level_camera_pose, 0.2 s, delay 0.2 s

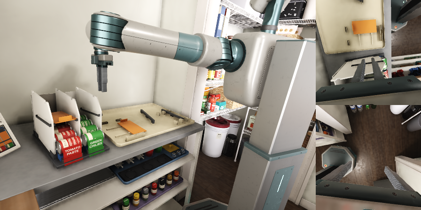R 835 324 1229, 0 100 0, 92 0 39, 128. L -257 207 868, 5 100 -5, 70 -7 -71, 24. Base. Camera 467, 3 29 96, 100 -10 0
R709581557500600500592500539128 L436552467505600495570493429024 B500500500

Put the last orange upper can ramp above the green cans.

L447569489503600498569496427024
